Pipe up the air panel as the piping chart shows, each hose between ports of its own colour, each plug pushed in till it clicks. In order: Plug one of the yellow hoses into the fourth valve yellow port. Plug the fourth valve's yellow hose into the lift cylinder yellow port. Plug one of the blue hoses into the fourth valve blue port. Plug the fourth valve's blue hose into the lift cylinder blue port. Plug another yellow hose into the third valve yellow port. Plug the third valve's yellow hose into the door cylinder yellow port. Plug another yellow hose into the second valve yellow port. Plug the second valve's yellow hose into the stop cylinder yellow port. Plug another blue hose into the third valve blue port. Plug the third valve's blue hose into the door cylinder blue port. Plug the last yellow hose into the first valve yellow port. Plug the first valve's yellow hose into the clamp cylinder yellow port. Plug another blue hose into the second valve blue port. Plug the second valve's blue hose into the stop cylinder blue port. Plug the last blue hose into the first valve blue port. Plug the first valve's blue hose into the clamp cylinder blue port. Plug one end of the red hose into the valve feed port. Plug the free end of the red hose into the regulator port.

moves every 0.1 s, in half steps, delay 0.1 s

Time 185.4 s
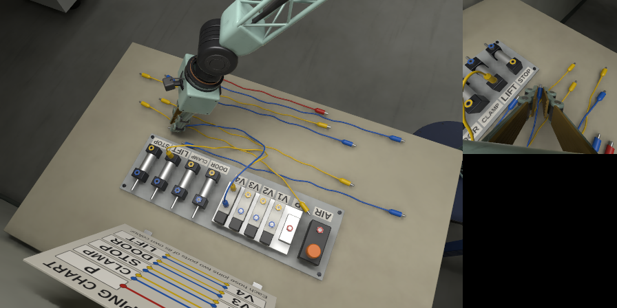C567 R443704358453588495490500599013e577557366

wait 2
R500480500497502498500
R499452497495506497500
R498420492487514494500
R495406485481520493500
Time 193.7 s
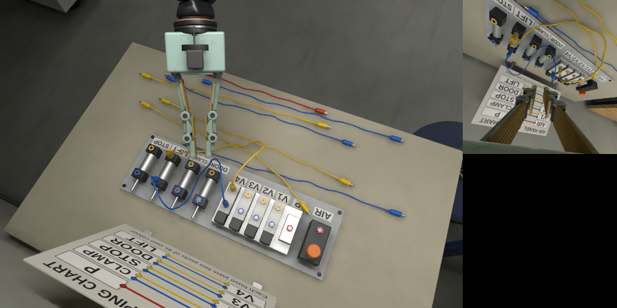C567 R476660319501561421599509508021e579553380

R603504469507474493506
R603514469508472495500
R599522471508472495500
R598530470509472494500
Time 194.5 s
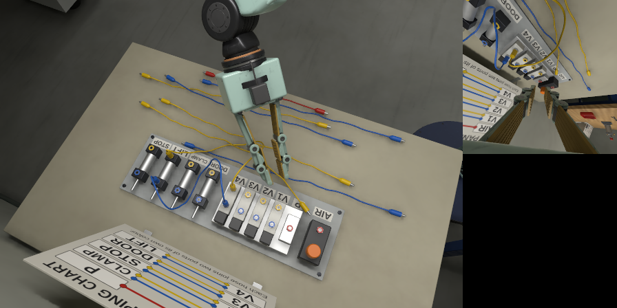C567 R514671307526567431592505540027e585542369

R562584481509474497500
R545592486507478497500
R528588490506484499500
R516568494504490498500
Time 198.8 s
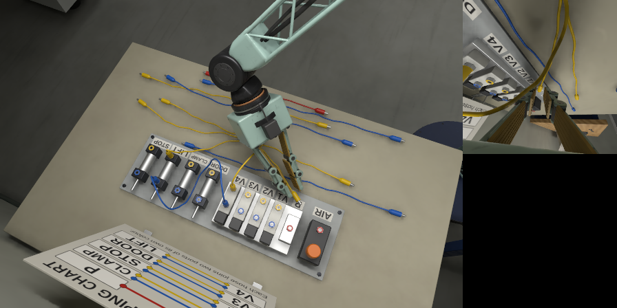C567 R524698307539571441583500556027e577557362

R507500490
hold
hold
hold
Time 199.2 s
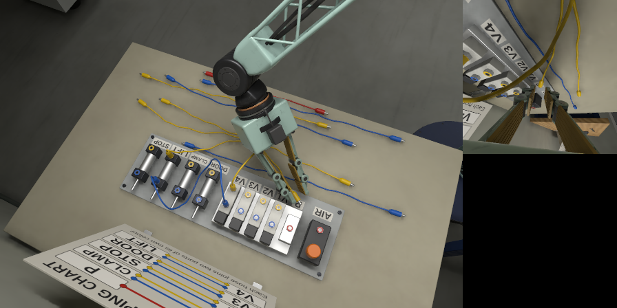C567 R526697304539571441583500556027e578556360

hold
R501504498500510500492
R503510499500518500500
R502514501500514500500
R499516502
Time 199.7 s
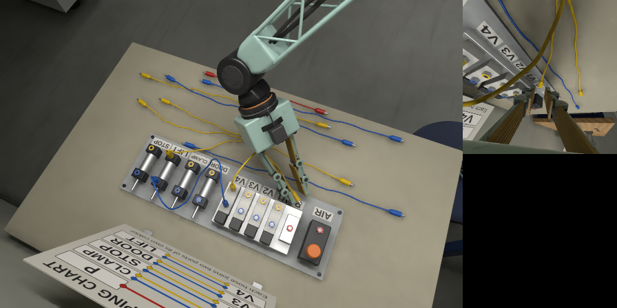C567 R527699304535571439587500549019e579554362

R498518499
R500516500
R500512500
R500506500
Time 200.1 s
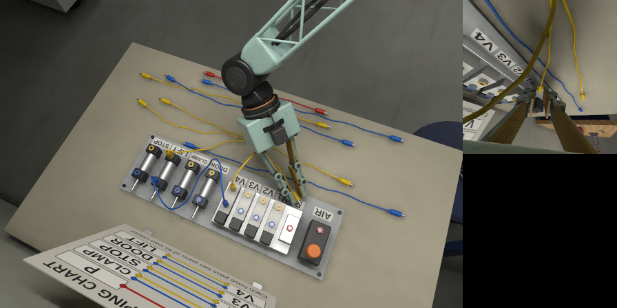C567 R526702304535571438587500549019e578556362

hold
R500504500500500500490
R500504500500500500490
R500504500500500500490
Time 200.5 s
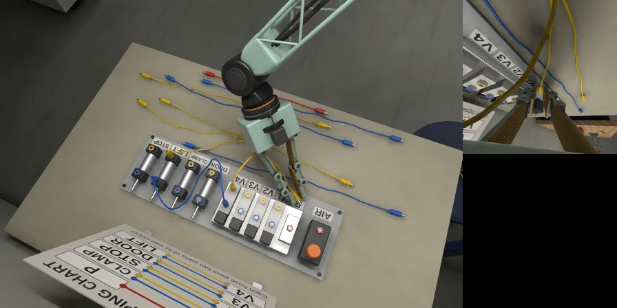C567 R526702304535570438587500548018e578556362

R503502499500500500487
hold
hold
hold
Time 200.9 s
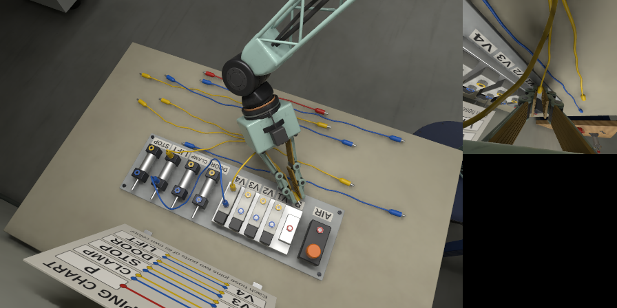C567 R526702304534570438588500548012e578556362

hold
R498482499507500504500
R497462498513500509500
R491444496522498514500
R484444495530496517500
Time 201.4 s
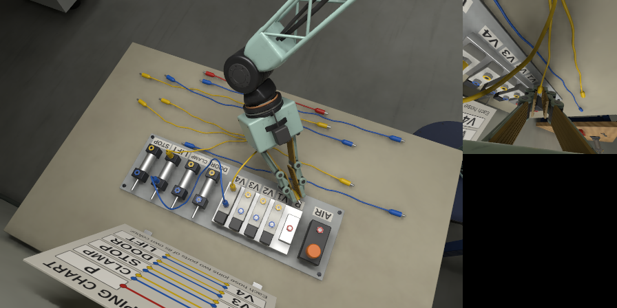C567 R526697304531575442588501548012e580551361

R480448494535492516500
R477454492537492517500
R472460492536492518500
R469464492535494520500
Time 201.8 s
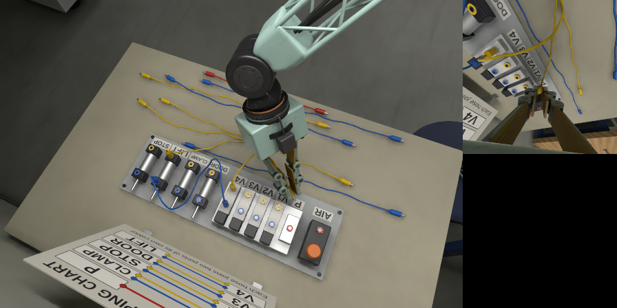C567 R521686303523591464585500553012e592534349

R465466492536494521500
R462468492535494523500
R462472492534494524500
R462478492533494523500
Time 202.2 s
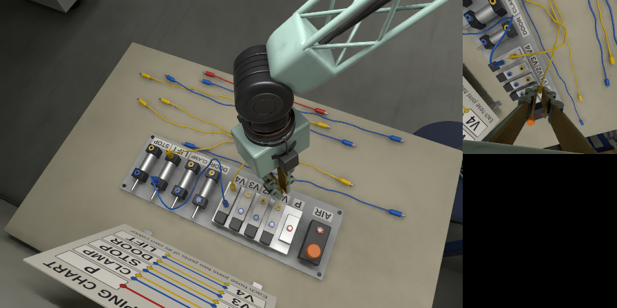C567 R514680301511598484583499556012e597529340

R462482492533492523500
R462486492533492526500
R467490493533492526500
R471494493532492528500
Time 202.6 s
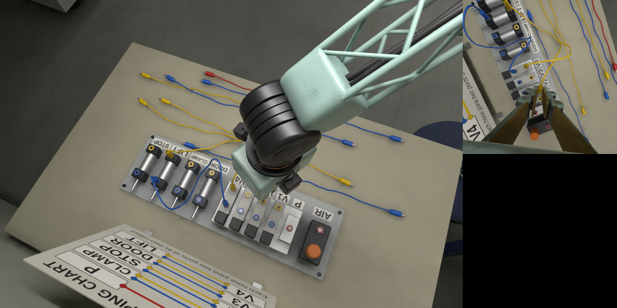C567 R507676300496600505580500560012e602526330

R475500494532492528500
R478502493532492528500
R484508492530490527500
R488512492530490527500
